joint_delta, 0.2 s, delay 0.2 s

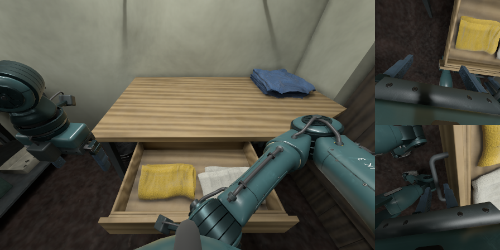R joints 81 14 -103 140 67 -92 37, 209 -36 736, 13 0 -99, 99 1 13, 29. L joints 112 71 -95 133 101 -95 58, 332 263 889, 8 1 -100, -7 -100 -1, 110. Torso joints 240. Base. Head 0 38. Camera 116 0 1181, 79 0 -62, 0 -100 0

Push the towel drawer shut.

R489503479492474510490500
